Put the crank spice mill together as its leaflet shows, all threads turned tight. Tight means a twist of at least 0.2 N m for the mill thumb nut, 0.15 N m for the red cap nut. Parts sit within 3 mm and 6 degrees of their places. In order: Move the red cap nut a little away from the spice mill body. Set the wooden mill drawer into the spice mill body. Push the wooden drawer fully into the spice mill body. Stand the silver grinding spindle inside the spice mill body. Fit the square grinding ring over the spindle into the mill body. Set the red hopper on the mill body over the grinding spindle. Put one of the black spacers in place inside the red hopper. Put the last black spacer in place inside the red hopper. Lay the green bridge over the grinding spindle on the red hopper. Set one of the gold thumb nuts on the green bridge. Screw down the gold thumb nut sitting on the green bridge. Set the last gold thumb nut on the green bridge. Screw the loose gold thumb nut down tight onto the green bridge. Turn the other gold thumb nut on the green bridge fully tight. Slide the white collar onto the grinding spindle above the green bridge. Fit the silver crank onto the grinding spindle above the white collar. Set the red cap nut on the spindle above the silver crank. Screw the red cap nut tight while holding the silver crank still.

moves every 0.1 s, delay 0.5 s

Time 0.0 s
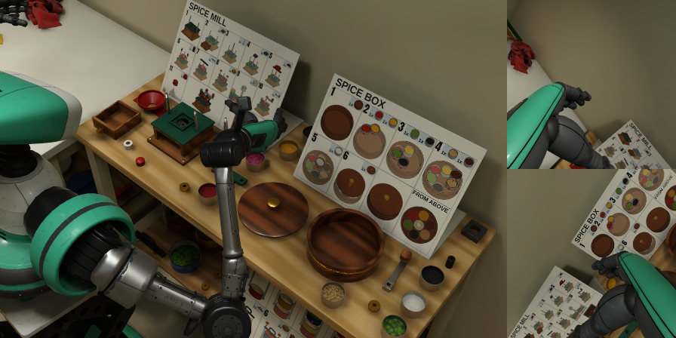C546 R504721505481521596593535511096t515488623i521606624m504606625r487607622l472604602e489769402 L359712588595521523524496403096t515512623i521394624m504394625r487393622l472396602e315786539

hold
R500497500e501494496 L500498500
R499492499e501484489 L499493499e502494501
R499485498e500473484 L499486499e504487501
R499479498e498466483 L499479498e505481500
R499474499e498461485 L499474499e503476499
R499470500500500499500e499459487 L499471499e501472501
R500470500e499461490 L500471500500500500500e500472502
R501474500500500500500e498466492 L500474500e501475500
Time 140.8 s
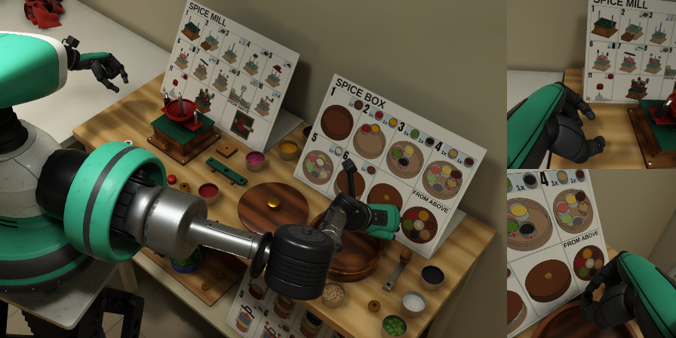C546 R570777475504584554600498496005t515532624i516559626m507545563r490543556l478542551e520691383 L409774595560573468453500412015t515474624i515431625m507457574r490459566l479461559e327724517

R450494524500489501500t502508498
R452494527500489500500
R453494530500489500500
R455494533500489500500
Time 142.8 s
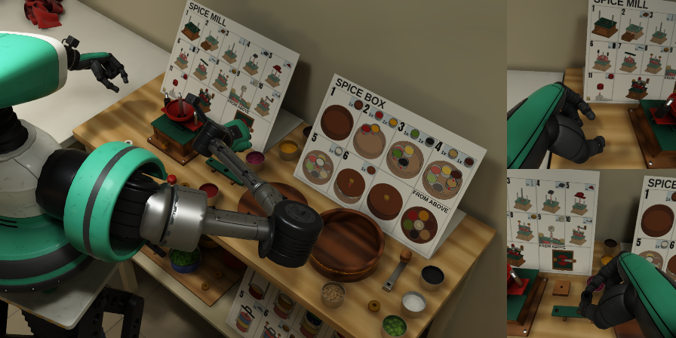C546 R484766527470584545582499557005t516532624i516559626m507545563r490543556l478542551e520718417 L409774595560573468453500412015t515474624i515431625m507457574r490459566l479461559e327724517

R501500500 B500502499
L500499498 B500503497
R502500500 L500499498500499500500 B500505496
R502499500500499500500 L499500498 B500505496
R503499500 L499500498500499500500 B500507495
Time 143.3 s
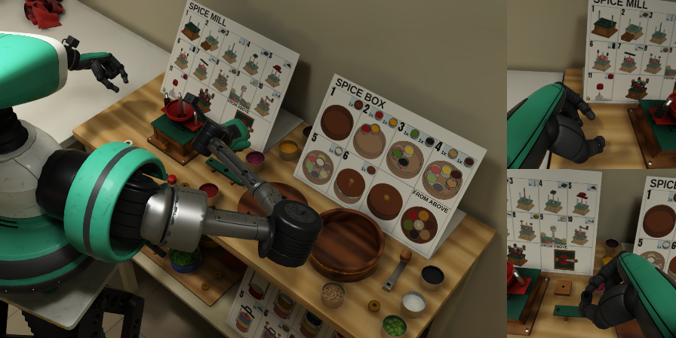C546 R484766527470584545582499558005t516532624i516559626m507545563r490543556l478542551e520719418 L409774595560573468453500412015t515474624i515431625m507457574r490459566l479461559e327724517

R503499501500498500500 L499500497500499500500 B500508493
R504500501 L500499496500498500500 B500510492
R504500501500498500500 L500500496500498500500 B500510491
R504499500 L500500495500498500500 B500511491
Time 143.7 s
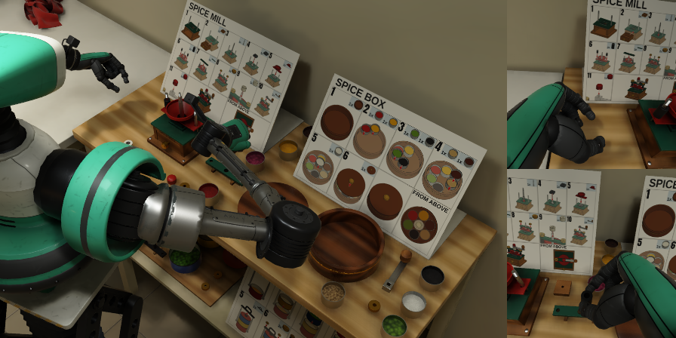C546 R484766527470584545582499557005t516532624i516559626m507545563r490543556l478542551e519719417 L409774594560573468453500412015t515474624i515431625m507457574r490459566l479461559e326724518

R505499500500498500500 L500500495500498500500 B500513490
R506499501500498500500 L500499495500498500500 B500514489
R505500501500498499500 L500500494500498500500 B500514488
R505499501500498500500 L499500495500498500500 B500515488
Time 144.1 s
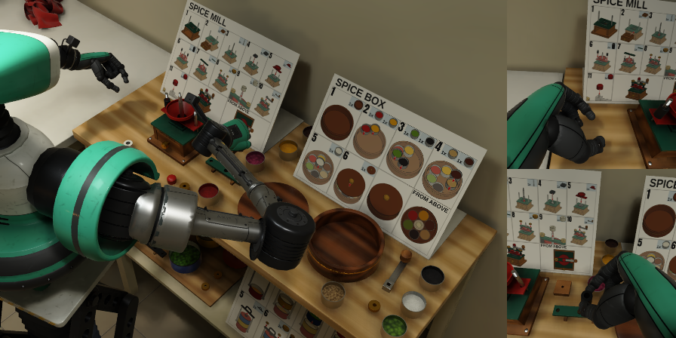C546 R484766527470584545582499557005t516532624i516559626m507545563r490543556l478542551e515718415 L409774594560573468453500412015t515474624i515431625m507457574r490459566l479461559e322724521

R507500501500497500500 L501500493500498500500 B500516487
R508499501500497500500 L501499494500497499500 B500517486
R507500501500497500500 L500499493500497499500 B500517486
R507499500500497500500 L500499493500497500500 B501518486
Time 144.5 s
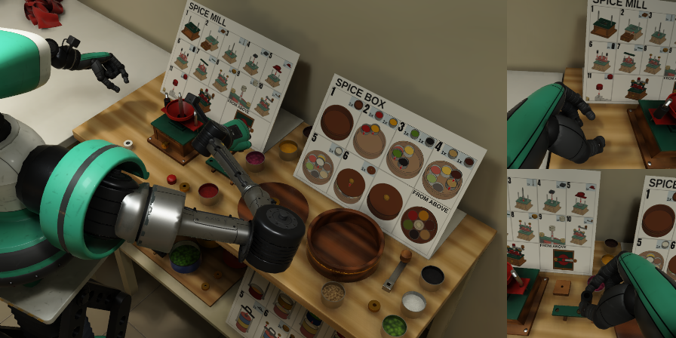C546 R485766527470584545582499557005t516532624i516559626m507545563r490543556l478542551e512717413 L410774594560573468453500412015t515474624i515431625m507457574r490459566l479461559e318723523

R506499501500497500500 L500500493500497500500 B501518486
R507500501500497500500 L500500494500497500500 B500518485
R507500502500497500500 L500500493500497500500 B500518485
R508500500500497500500t500508498i501491497 L501499492500498500500 B500519485
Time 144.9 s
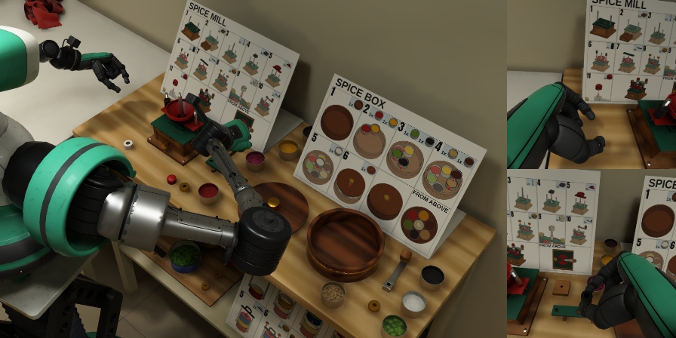C546 R485766527470585544582499557005t516532624i516559626m507545563r490543556l478542551e506716411 L410774594561573468453500412015t515474624i515431625m507457574r490459566l479461559e313723528

R508499500500497500500 L501498492500498500500 B500519485
R507500501500497500500 L501500493500497500500 B500519485
R507499501500497500500 L500499493500497500500 B501518485
R508500501500498500500 L501499493500497500500 B500518485
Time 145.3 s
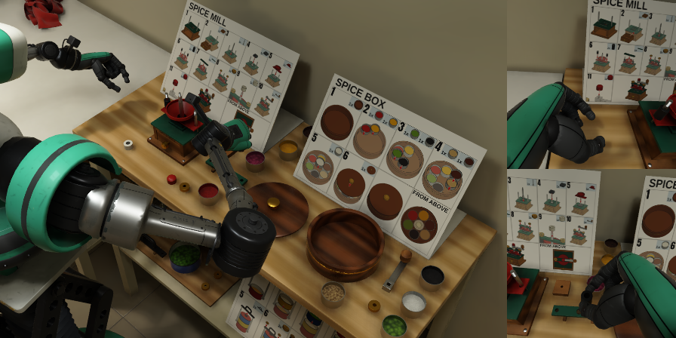C546 R485766527470585544582499557005t516532624i516559626m507545563r490543556l478542551e497714408 L410775594560573468453500412015t515474624i515431625m507457574r490459566l479461559e306721535

R508500501500498500500 L501500493500498500500 B500517485
R507500500500497500500 L501499492500498500500 B500518486
R507499500500497500500 L500499493500497500500 B500517487
R506500501500497500500 L500500494 B500516487
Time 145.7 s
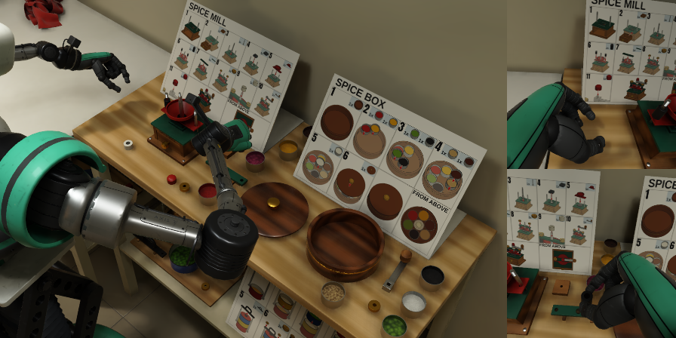C546 R485766527470585544582499557005t515532624i516559625m507545563r490543556l478542551e491713408 L410774594560573468453500412015t515474624i515431625m507457574r490459566l479461559e303720541

R506500501 L500500494500498499500 B500515488
R506500500500498500500 L501500494500498500500 B500515488
R506499501500498500500 L501500494500498500500 B500514489
R505499500500498500500 L500500494500498500500 B501513489
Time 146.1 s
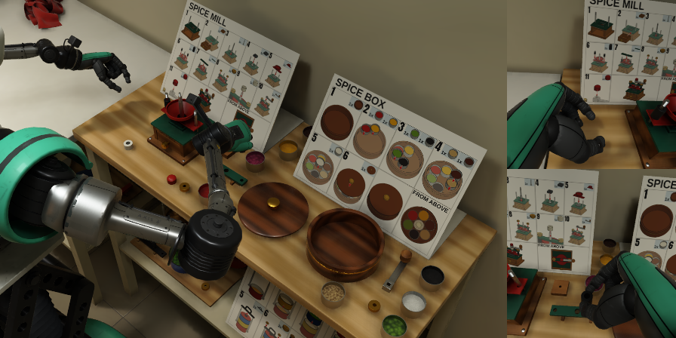C546 R485766526470585544582499557005t515532624i516559625m507545563r490543556l478542551e484713407 L411774594560573468453500412015t515474624i515431625m507457574r490459566l479461559e299718547

R504500501500498500500 L500500495500498500500 B500512491
R504500501500498500500 L500499496500498500500 B500511491
R504499501 L500499496 B500509492
R504499499501499500500 L500499496500499500500 B500508493
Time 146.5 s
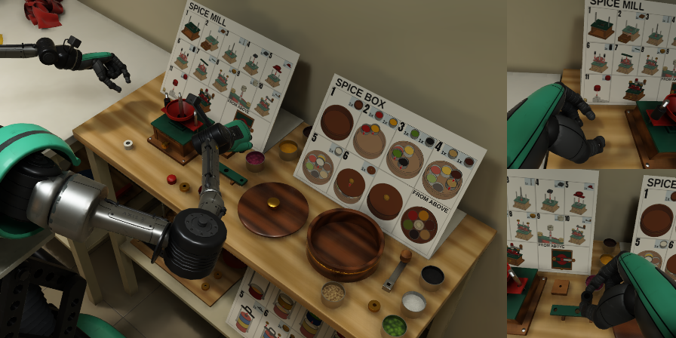C546 R485766526470585544582499557005t515532624i516559625m507545563r490543556l478542551e478712407 L411774594560573468453500412015t515474624i515431625m507457574r490459566l479461559e296718553

R503500499 L501500497500499500500 B500507495
R503500499500499500500 L501500497500499500500 B500506495
B500505496
R502500501500499500500 L500500499
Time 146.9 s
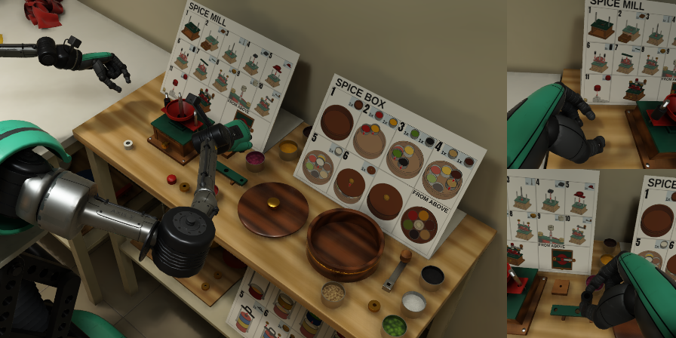C546 R485766527471585544582499557005t515532624i516559625m507545563r490543556l478542551e473712407 L411774594560573468453500412015t515474624i515431625m507457574r490459566l479461559e294719557

B500502499
hold
L501499499
hold
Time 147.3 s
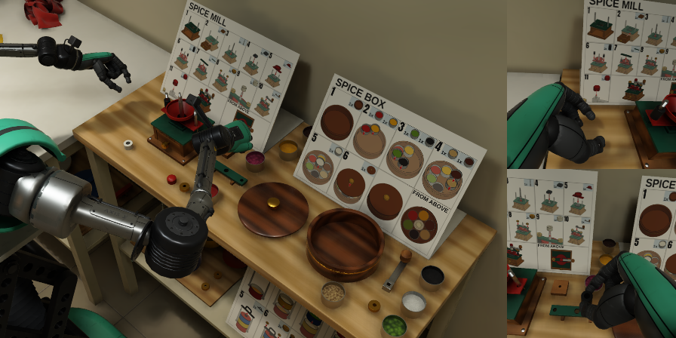C546 R486766526471584545582499557005t515532624i516559625m507545563r490543556l478542551e470711407 L411774594560573468453500412015t515474624i515431625m507457574r490459566l479461559e293719560

hold
hold
R494497510500498500500
R488493520500496500500
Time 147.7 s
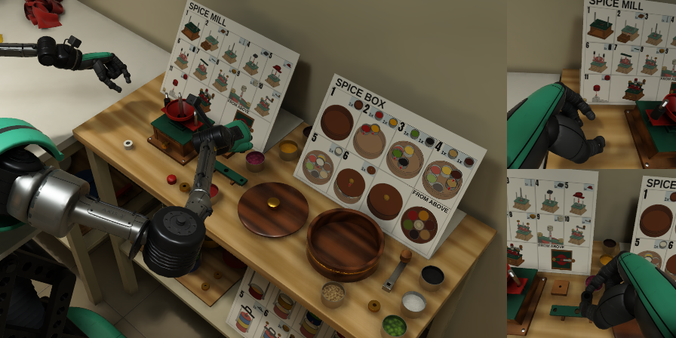C546 R485766526471584545582498557005t515532624i516559625m507545563r490543556l478542551e469711407 L411774594560573468452500412015t515474624i515431625m507457574r490459566l479461559e292720560

R481489532500494500500
R477488538500493500500
R475487541500492500500
R474488541500492500500
R474489541500492500500e499502540
R475494541500492500500e497501540
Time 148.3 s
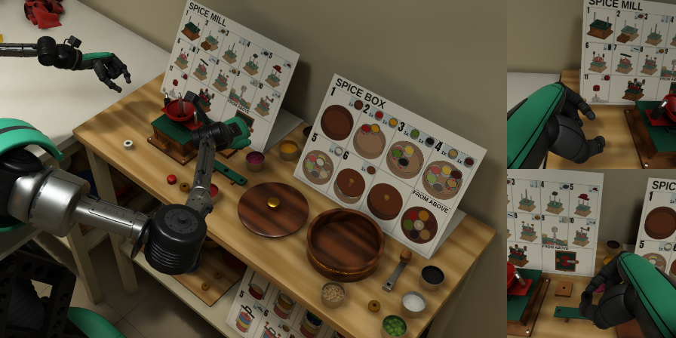C546 R482765531469584544580499560005t515532624i516559625m507545563r490543556l478542551e470713413 L411774594560573468452500412015t515474624i515431625m507457574r490459566l479461559e292720560

R480501534500493500500
R485508525500494500500
R492507513500496500500
hold
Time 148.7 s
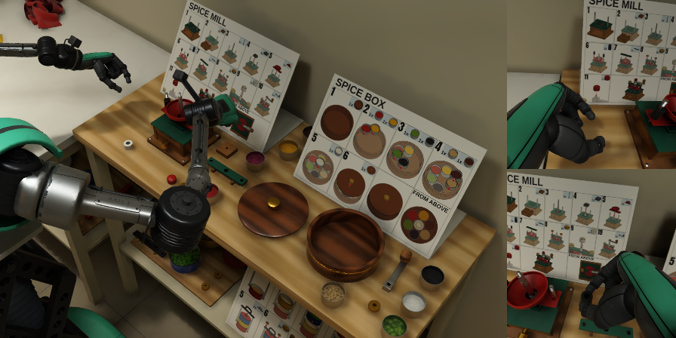C546 R473760547464584540573499568005t515532624i516559625m507545563r490543556l478542551e470715428 L411774594560573468452500412015t515474624i515431625m507457574r490459566l479461559e292720560

R500500499
hold
hold
R500502500500501497500
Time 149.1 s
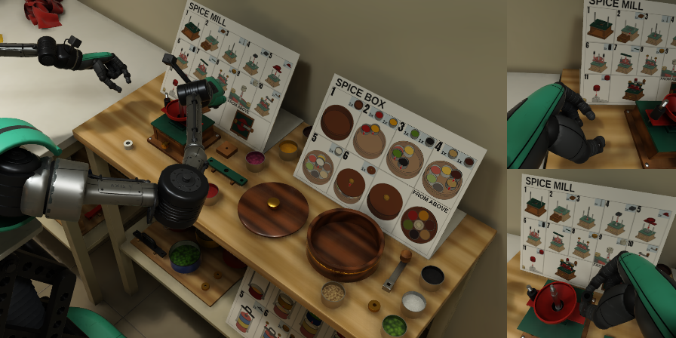C546 R465761560460585536566499575005t515532624i516559625m507545563r490543556l478542551e468716439 L411774594560573468452500412015t515474624i515431625m507457574r490459566l479461559e292720560

R501504500500501495500
hold
hold
R500500499
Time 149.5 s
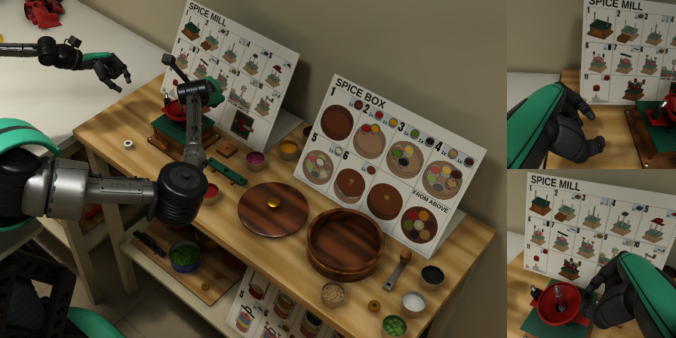C546 R465761560460584536566499575005t515532624i516559625m507545563r490543556l478542551e468716439 L411774594560573468452500412015t515474624i515431625m507457574r490459566l479461559e292720560

hold
hold
hold
R500500500500500501500
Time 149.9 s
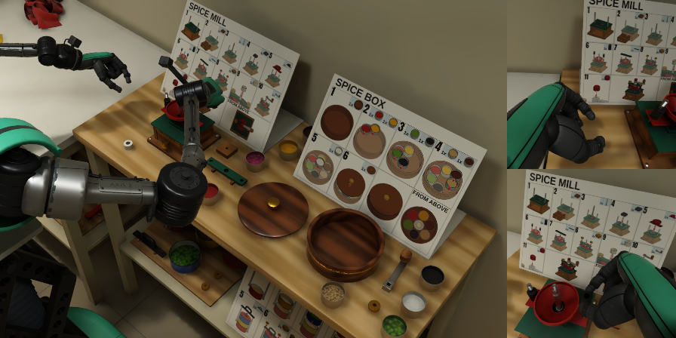C546 R465763560464586536566496575005t515532624i516559625m507545563r490543556l478542551e468717439 L411774594560573468452500412015t515474624i515431625m507457574r490459566l479461559e292720560

R500500500501500502500
R500503500
R500507500
R500506500
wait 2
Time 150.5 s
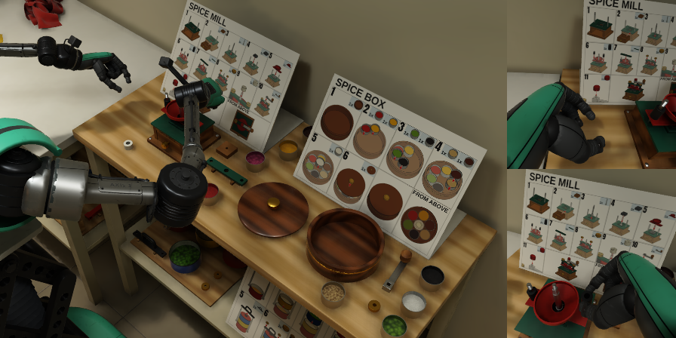C546 R465763560463585536566497575005t515532624i516559625m507545563r490543556l478542551e468717439 L411774594560573468452500412015t515474624i515431625m507457574r490459566l479461559e292720560

hold
R500502500
R500505500
R500513500
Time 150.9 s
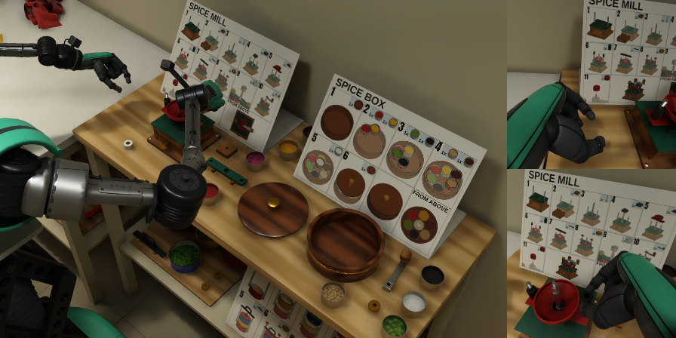C546 R465765560462585537566497575005t515532624i516559625m507545563r490543556l478542551e468718439 L411774594560573468452500412015t515474624i515431625m507457574r490459566l479461559e292720560

R500520500
R500523500
R500521500
R500516500
R500511499
R500505499
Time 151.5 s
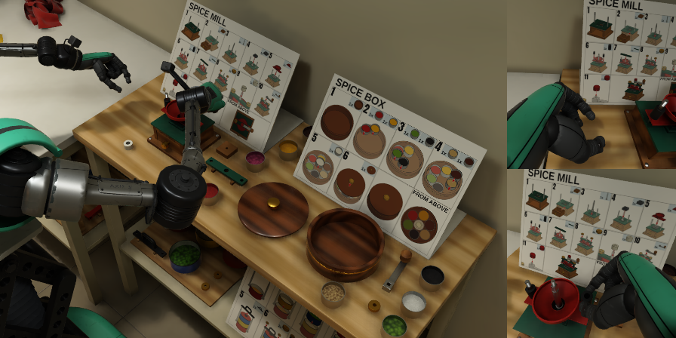C546 R465767560463585537566497575005t515532624i516559625m507545563r490543556l478542551e467719439 L411774594560573468452500412015t515474624i515431625m507457574r490459566l479461559e292720560

R500501500
hold
hold
Rt501504499i501496499
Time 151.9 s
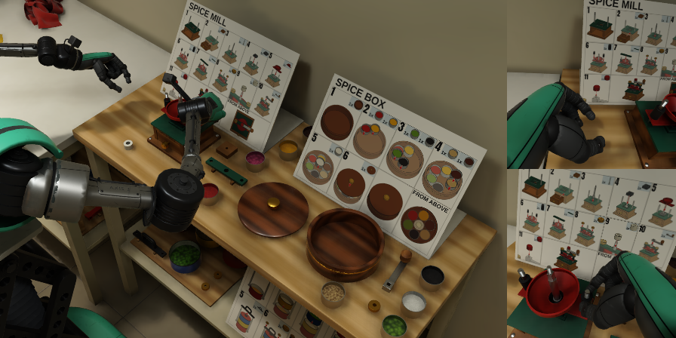C546 R465775560462585537566497575005t515531624i516559625m507545563r490543556l478542551e465722440 L411774594560573468452500412015t515474624i515431625m507457574r490459566l479461559e292720560

Rt500501500i500500501
Rt500499500i500501500
Rt500498500i500501499
Rt500497500i500502499
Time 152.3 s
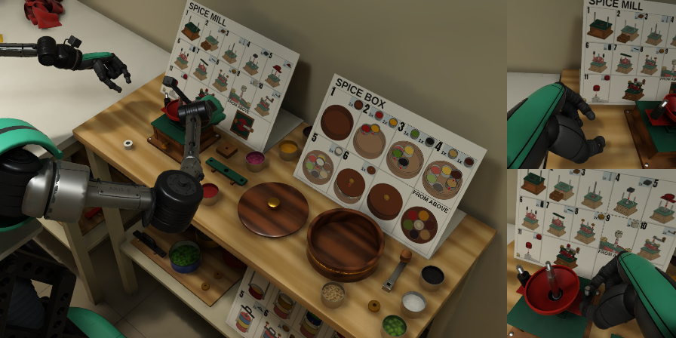C546 R465777560463585537566497575005t515532624i516559625m507545563r490543556l478542551e465723440 L411774594560573468452500412015t515474624i515431625m507457574r490459566l479461559e292720560

Rt500497500i499503500
R500500500t500495500i499507500m500499504r500500503l501498502
Rt500497500r500499504l500499503
Rm500499508r500498507l500498505
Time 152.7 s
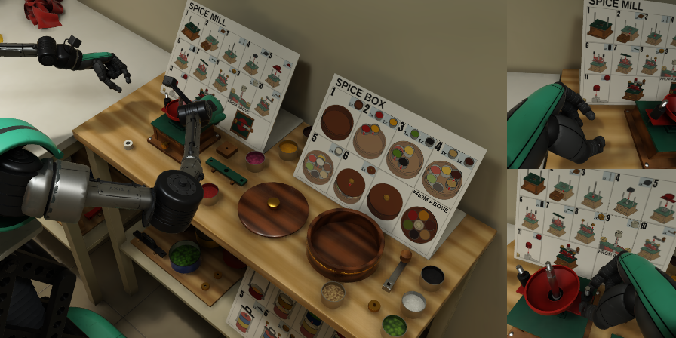C546 R465777560463585537566497575007t516531624i516561626m507545563r490543556l478542551e465723440 L411774594560573468452500412015t515474624i515431625m507457574r490459566l479461559e292720560

hold
Rr500501503
Rm500500502r500500502l501500502
Rm500500502r500500502
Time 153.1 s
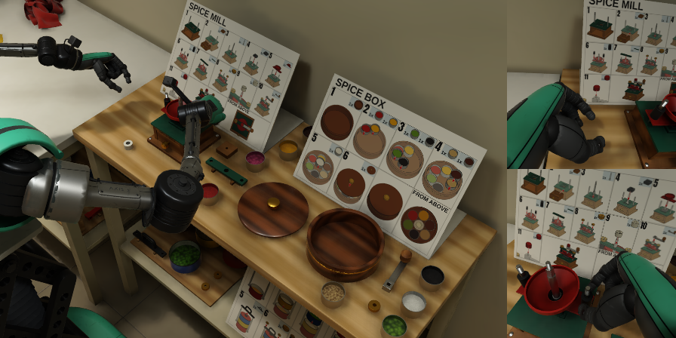C546 R465777560463585537566497575012t515527624i515564625m507544563r490542557l478541552e465723440 L411774594560573468452500412015t515474624i515431625m507457574r490459566l479461559e292720560

Rm500500502
Rm499500502l500500502
R501498499r500499501
R504490496m500501501
